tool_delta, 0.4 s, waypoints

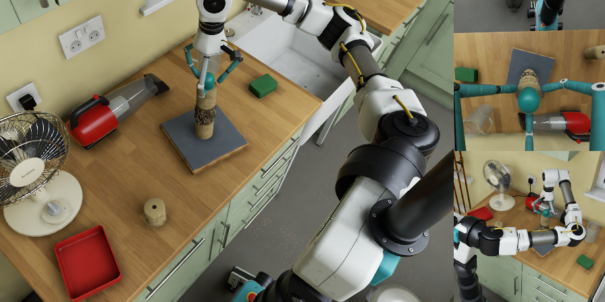R 11 751 715, 0 100 0, -95 0 -31, 54, tips 0 -33 176, 29 17 176, -29 17 175. Camera 995, 7 83 56, 100 -9 0

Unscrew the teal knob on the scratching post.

R500500500500500500482t500511491i490494491m510494492
